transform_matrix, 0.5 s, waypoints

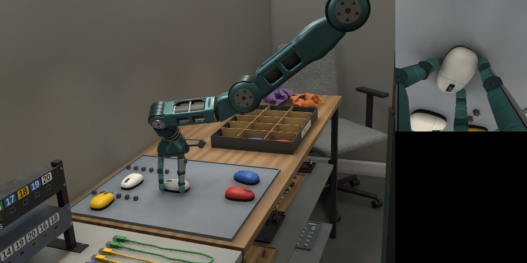R 577 -126 36, 3 9 -100, 34 93 9, 68, tips 0 -47 153, 34 20 164, -35 20 164. Base. Camera 346 1328 701, 9 -94 -32, -99 -8 -7
matrix: -0.938 0.345 0.032 0.577 0.346 0.934 0.089 -0.126 0.000 0.094 -0.996 0.036; gripper: 0.068; thumb: 0.000 -0.047 0.153; index: 0.034 0.020 0.164; middle: -0.035 0.020 0.164
base: 0.000 0.000 0.000

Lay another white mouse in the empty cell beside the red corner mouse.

matrix: -0.938 0.344 0.034 0.578 0.346 0.934 0.088 -0.126 -0.002 0.094 -0.996 0.033; gripper: 0.061; thumb: 0.000 -0.038 0.156; index: 0.035 0.020 0.164
